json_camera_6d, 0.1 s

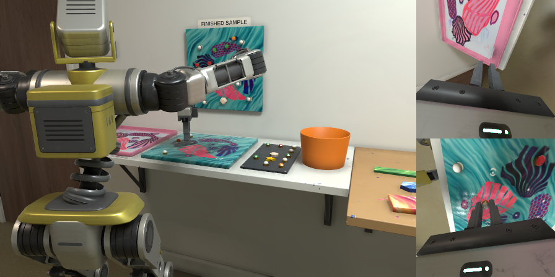R -80 -6 1328, 3 96 26, 7 -27 96, 16. L -563 -75 1393, 26 65 72, -32 76 -57, 14. Base. Camera 416, -2 -96 -27
{"right": {"position": [-0.080, -0.006, 1.328], "rotation": [-0.997, 0.010, 0.074, 0.069, -0.265, 0.962], "gripper": 0.016}, "left": {"position": [-0.563, -0.075, 1.393], "rotation": [0.911, 0.087, -0.404, -0.323, 0.759, -0.565], "gripper": 0.014}, "base": [0.000, 0.000, 0.000]}

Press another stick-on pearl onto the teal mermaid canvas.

{"right": {"position": [-0.118, -0.012, 1.352], "rotation": [-0.997, 0.006, 0.072, 0.068, -0.270, 0.961], "gripper": 0.000}, "left": {"position": [-0.563, -0.075, 1.393], "rotation": [0.910, 0.086, -0.405, -0.323, 0.759, -0.565], "gripper": 0.014}, "base": [0.000, 0.000, 0.000]}
